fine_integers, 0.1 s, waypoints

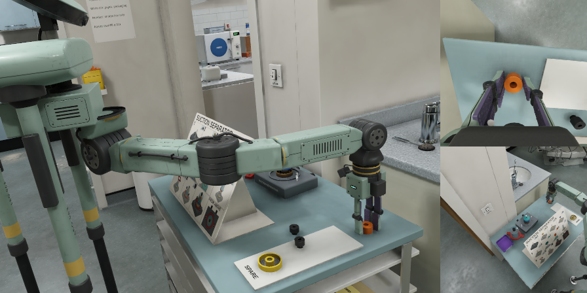R 850 -230 20, 0 0 -100, -96 -29 0, 36. Base. Camera 382 -971 547, 14 94 -32, 97 -19 -12
85044,-22982,1982,25213,-18735,85,3562,0,0,0

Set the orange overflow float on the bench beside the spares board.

85042,-22915,1982,25089,-18934,3,4508,18,-22,3
